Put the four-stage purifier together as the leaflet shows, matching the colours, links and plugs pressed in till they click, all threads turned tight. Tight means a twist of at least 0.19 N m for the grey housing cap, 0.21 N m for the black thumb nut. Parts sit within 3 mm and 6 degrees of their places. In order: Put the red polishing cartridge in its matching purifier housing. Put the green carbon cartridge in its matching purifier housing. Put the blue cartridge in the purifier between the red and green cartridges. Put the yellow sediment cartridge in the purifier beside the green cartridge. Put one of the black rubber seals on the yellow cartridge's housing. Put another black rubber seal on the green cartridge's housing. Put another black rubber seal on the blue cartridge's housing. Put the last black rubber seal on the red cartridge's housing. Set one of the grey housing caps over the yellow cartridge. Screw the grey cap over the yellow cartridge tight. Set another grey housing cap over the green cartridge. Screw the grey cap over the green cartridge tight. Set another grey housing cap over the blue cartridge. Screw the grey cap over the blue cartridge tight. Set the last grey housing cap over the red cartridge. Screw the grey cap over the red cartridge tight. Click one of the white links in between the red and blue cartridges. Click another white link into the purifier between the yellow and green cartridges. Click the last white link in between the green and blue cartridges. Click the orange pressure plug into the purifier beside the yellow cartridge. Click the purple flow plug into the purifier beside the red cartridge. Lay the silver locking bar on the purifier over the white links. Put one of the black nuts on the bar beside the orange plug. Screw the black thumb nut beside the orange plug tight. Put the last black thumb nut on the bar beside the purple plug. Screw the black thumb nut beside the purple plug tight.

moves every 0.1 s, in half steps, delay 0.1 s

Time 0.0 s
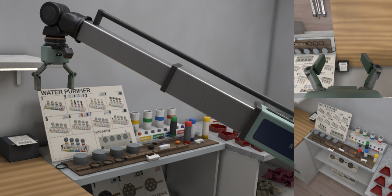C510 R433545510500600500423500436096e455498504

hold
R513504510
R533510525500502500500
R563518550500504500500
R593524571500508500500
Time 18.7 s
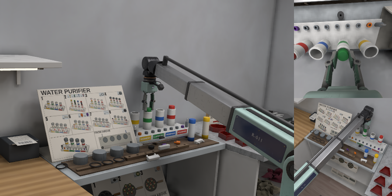C510 R508590682501600500423501436033e519538660

hold
R500500500500500500517
hold
hold
hold
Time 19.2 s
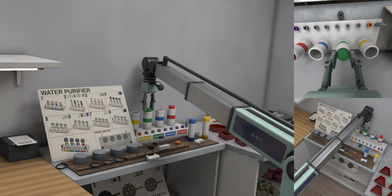C510 R508590682501600500423501436050e519538660

hold
hold
R503482499
R508466497
R529462489
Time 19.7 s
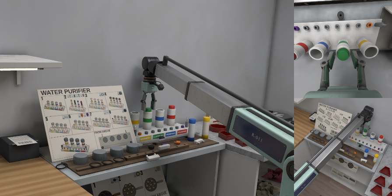C510 R508588682501600500423501436050e519536660

R556474476
R592490464
R618500454500500500508
R634506447
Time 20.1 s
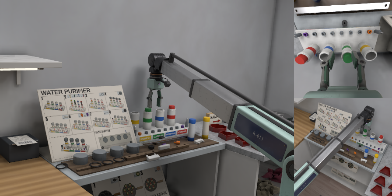C510 R521584677501600500423501436050e531533655

R638508444
R640508445
R640508445
R634508447
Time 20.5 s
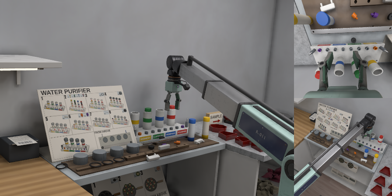C510 R544586668500600500423501436058e553535645

R622508451
R595506463
R566506474500500500500
R536504487
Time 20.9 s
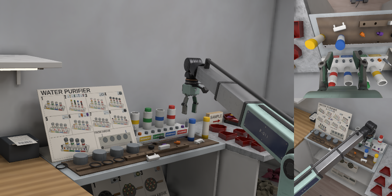C510 R561587661500600500423500436058e568536638

R516502494
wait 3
R500500500
hold
hold
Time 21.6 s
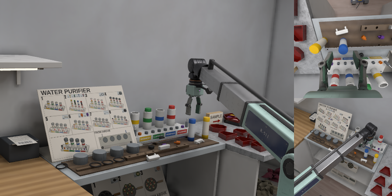C510 R563587660500600500423500436058e570536637

R500520500
R498538499
R498550499
R498546499
R500530500
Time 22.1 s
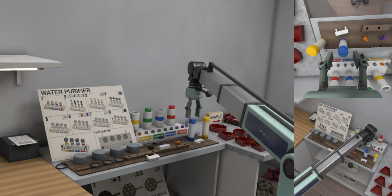C510 R563593660500600500423500436058e570542637

hold
R500506500
hold
R500502500500500500460
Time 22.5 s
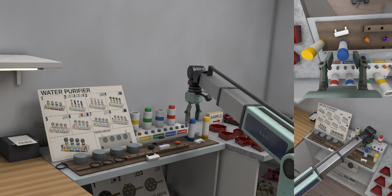C510 R563596660500600500423500436058e570544636

R500500500500500500460
R500500500500500500460
R500500500500500500460
R500500500500500500490
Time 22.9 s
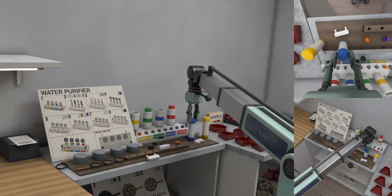C510 R563596660500600500423500436033e570544636

R500500500500500500490
R500500500500500500490
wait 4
R500472500
R500442500
R499396502
R495368507
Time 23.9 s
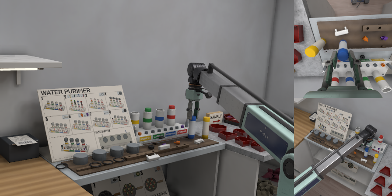C510 R563588660500600501423501436033e570537637

R474360524
R450372544
R420410572
R398446593
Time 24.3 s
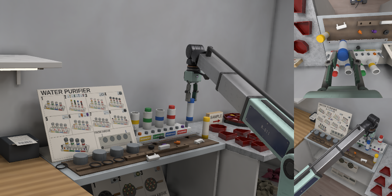C510 R556567666500600501423501436033e564518643

R384474606
R378488610
R381494607
R391496601499500502500
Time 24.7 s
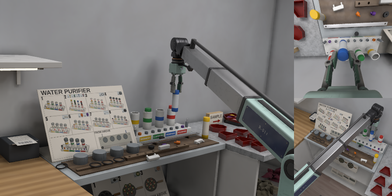C510 R537563684501600500423501436033e546514662

R412498582
R438498558
R465498530
R484498512
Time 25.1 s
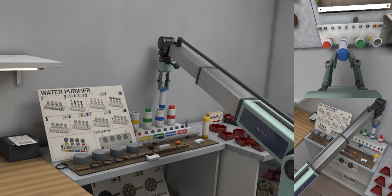C510 R524563695500600499423500436033e534513673

hold
hold
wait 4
R500508500
R500520500501500498500
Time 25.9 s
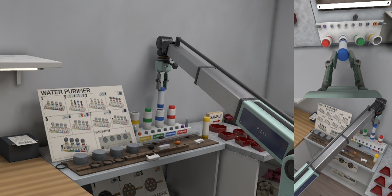C510 R524563695500600500423500436033e534514674

R500532500
R500544500
R500566500
R500590500
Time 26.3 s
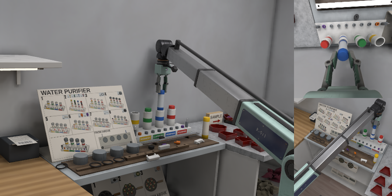C510 R524570695501600500423501436033e533520674

R500602500
R500598500
R500578500
R500554500
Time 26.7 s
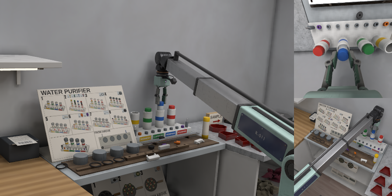C510 R524586695501600500423501436033e534534673

R501530498
hold
hold
hold
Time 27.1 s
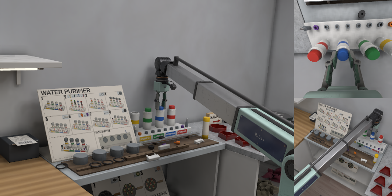C510 R524590695501600500423501436033e534538673

hold
R500500500500500500517
hold
hold
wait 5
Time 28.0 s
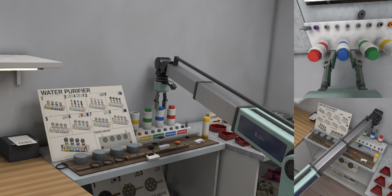C510 R524590695501600500423501436050e534538673

hold
hold
R502482501
R507466499
R533462490
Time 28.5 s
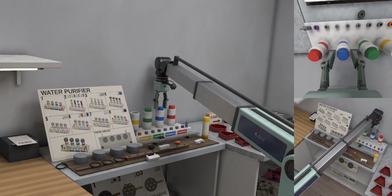C510 R524588695501600500423501436050e534536673

R564472478
R600490465
R625502454500500500508
R640508450
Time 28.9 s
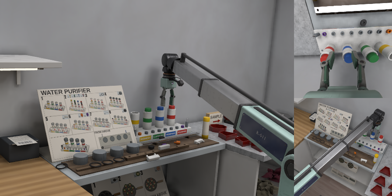C510 R538584691501600500423501436050e547533668

R645508448
R647508448
R645508448
R640508450
